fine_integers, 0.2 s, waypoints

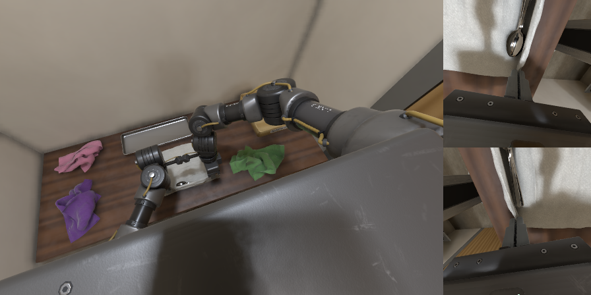R 378 -78 45, -25 0 -97, 97 -1 -25, 2. L 381 109 44, -25 1 -97, -97 1 25, 2. Base. Camera 110 -22 820, 43 -16 -89, -34 -94 0
37824,-7780,4524,-20984,-20788,2590,194,38085,10905,4432,20805,-21010,-2698,193,0,0,0

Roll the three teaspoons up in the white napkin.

38746,-7861,4285,-20564,-20368,3332,292,39039,10917,4193,20370,-20579,-3410,290,2,0,0
